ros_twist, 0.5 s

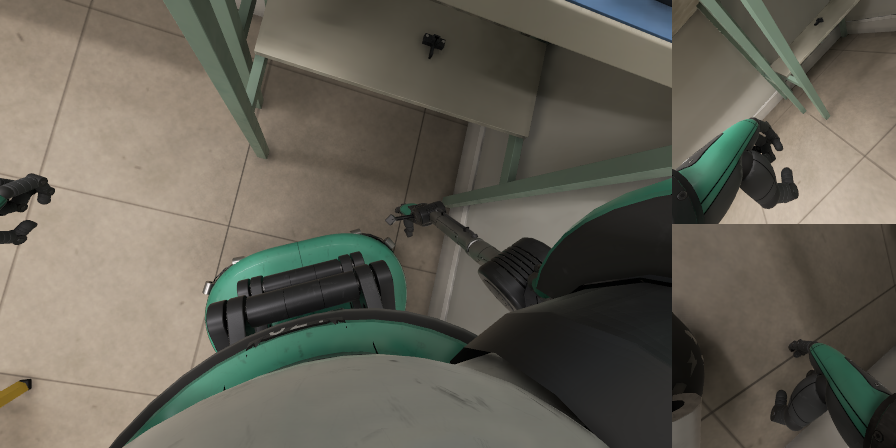R 186 -372 71, -64 -6 -77, 77 -13 -63, 81, tips 17 28 107, 23 126 113, 4 122 122, -9 40 66, -21 39 60. L 379 368 480, 0 0 -100, -77 64 -1, 16, tips 17 -25 106, 17 -69 108, 7 -44 74, -10 -40 66, -21 -39 59. Base. Head -15 59. Camera 262 -18 942, -1 -13 -99, -22 -97 13

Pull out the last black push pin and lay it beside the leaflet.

right_twist: {linear: {x: 0.000, y: 0.001, z: 0.010}, angular: {x: 0.00, y: 0.00, z: 0.00}}
right_gripper: {position: 0.083}
right_thumb: {thumb_x: 0.000, thumb_y: 0.000, thumb_z: 0.000}
right_index: {index_x: 0.002, index_y: 0.008, index_z: -0.005}
right_middle: {middle_x: 0.000, middle_y: -0.002, middle_z: 0.001}
right_ring: {ring_x: 0.000, ring_y: 0.000, ring_z: 0.000}
right_little: {little_x: 0.000, little_y: 0.000, little_z: 0.000}
left_twist: {linear: {x: 0.000, y: 0.000, z: 0.000}, angular: {x: 0.00, y: 0.00, z: 0.00}}
left_gripper: {position: 0.016}
left_thumb: {thumb_x: 0.000, thumb_y: 0.000, thumb_z: 0.000}
left_index: {index_x: 0.000, index_y: 0.000, index_z: 0.000}
left_middle: {middle_x: 0.000, middle_y: 0.000, middle_z: 0.000}
left_ring: {ring_x: 0.000, ring_y: 0.000, ring_z: 0.000}
left_little: {little_x: 0.000, little_y: 0.000, little_z: 0.000}
cmd_vel: {linear: {x: 0.000, y: 0.000}, angular: {z: 0.000}}
head: {pan: 0.00, tilt: 0.00}
